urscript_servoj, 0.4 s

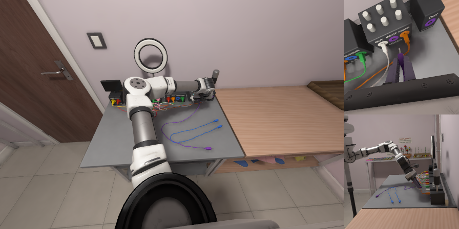R joints -19 101 105 93 110 60 -70, 847 -262 886, 51 -12 -85, -22 -97 1, 12. Torso joints 622. Base. Camera 249 -7 1412, 67 -6 -74, -9 -100 0
servoj([-0.3360, 1.7667, 1.8280, 1.6246, 1.9188, 1.0537, -1.2237])
rq_move(228)
set_torso([0.622])
set_base([0.000, 0.000, 0.0000])

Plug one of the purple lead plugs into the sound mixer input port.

servoj([-0.2358, 1.7117, 1.8738, 1.4705, 1.9709, 1.1038, -1.3633])
rq_move(255)
set_base([0.000, 0.000, -0.0003])
